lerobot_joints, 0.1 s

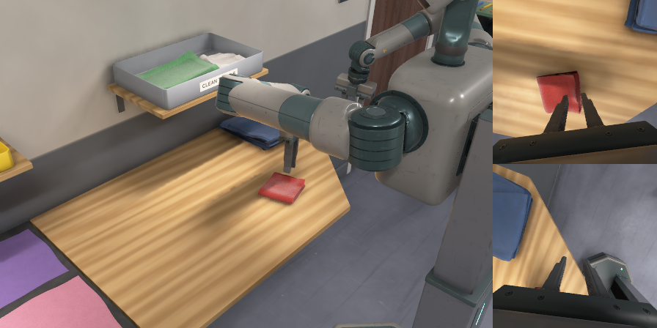R joints 101 65 -120 128 -103 69 -37, 470 -345 172, 8 1 -100, -98 -21 -8, 42. L joints 83 -2 -112 84 86 -73 -75, 532 -101 74, -2 8 -100, 28 -96 -8, 32. Torso joints 807. Base. Camera -299 1010 1015, 56 -61 -56, -73 -68 0
{"right_j1.pos": 101.0, "right_j2.pos": 65.1, "right_j3.pos": -120.3, "right_j4.pos": 128.3, "right_j5.pos": -103.3, "right_j6.pos": 68.6, "right_j7.pos": -37.2, "right_grip.pos": 33, "left_j1.pos": 83.4, "left_j2.pos": -2.3, "left_j3.pos": -111.6, "left_j4.pos": 84.3, "left_j5.pos": 85.8, "left_j6.pos": -72.6, "left_j7.pos": -75.3, "left_grip.pos": 25, "t1.pos": 807.1, "forward.pos": 0.0, "left.pos": 0.0, "turn_left.pos": 0.0}

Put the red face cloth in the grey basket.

{"right_j1.pos": 101.0, "right_j2.pos": 65.2, "right_j3.pos": -120.4, "right_j4.pos": 128.3, "right_j5.pos": -103.3, "right_j6.pos": 68.6, "right_j7.pos": -37.3, "right_grip.pos": 33, "left_j1.pos": 83.4, "left_j2.pos": -2.2, "left_j3.pos": -111.5, "left_j4.pos": 84.5, "left_j5.pos": 85.7, "left_j6.pos": -72.5, "left_j7.pos": -75.1, "left_grip.pos": 25, "t1.pos": 807.1, "forward.pos": 0.0, "left.pos": 0.0, "turn_left.pos": 0.0}
